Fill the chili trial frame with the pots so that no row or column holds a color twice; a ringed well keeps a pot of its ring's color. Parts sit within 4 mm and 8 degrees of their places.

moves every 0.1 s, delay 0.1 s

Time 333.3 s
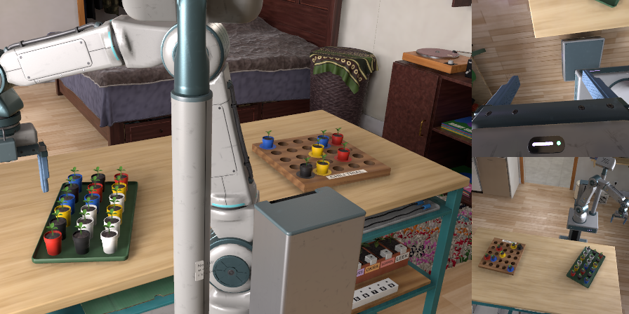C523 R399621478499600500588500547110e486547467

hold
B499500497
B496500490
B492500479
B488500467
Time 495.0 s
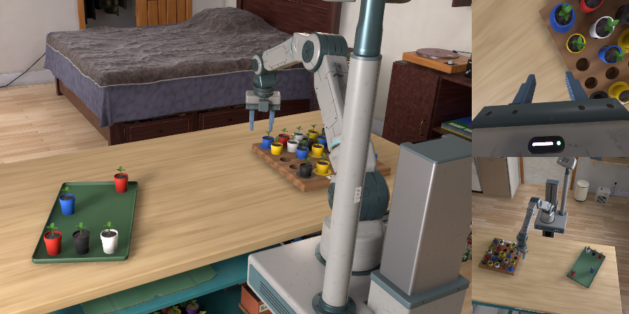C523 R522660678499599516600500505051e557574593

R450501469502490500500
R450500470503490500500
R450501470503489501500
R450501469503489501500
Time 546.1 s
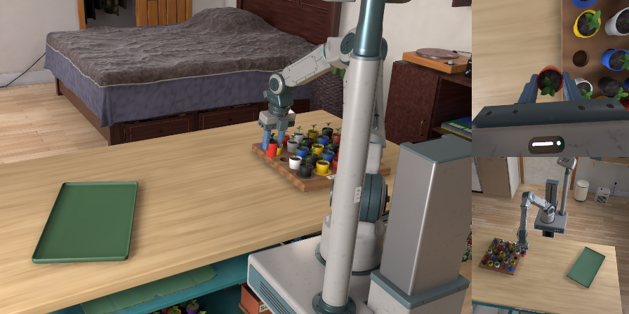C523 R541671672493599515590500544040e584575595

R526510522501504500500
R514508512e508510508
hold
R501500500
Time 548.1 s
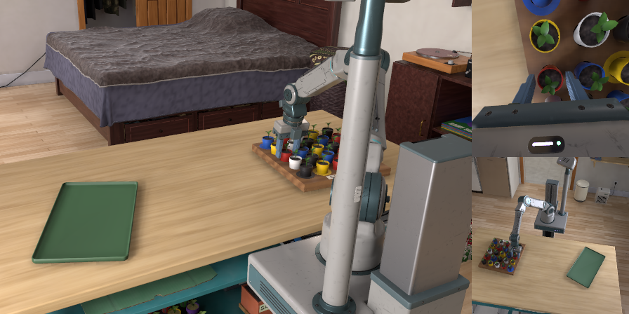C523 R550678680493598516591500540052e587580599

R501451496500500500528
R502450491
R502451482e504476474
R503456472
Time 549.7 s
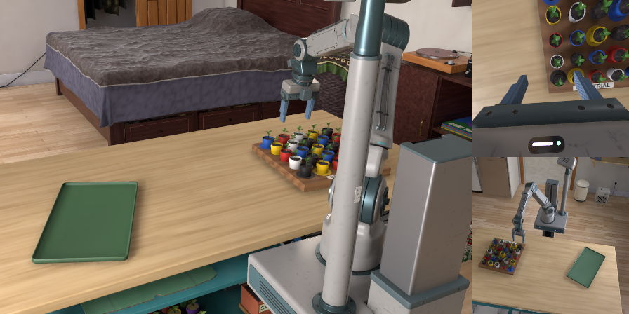C523 R552644663493598516592500540080e589560575

hold
hold
hold
hold
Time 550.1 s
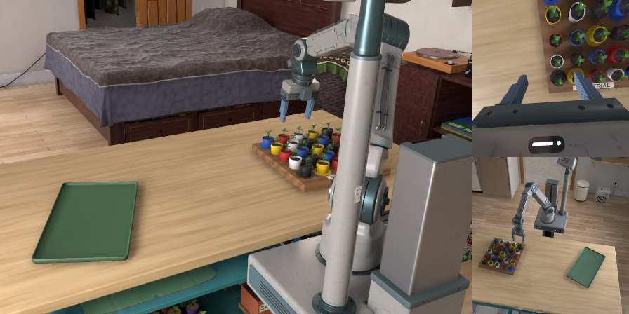C523 R552644663493598516592500540080e589560575

done
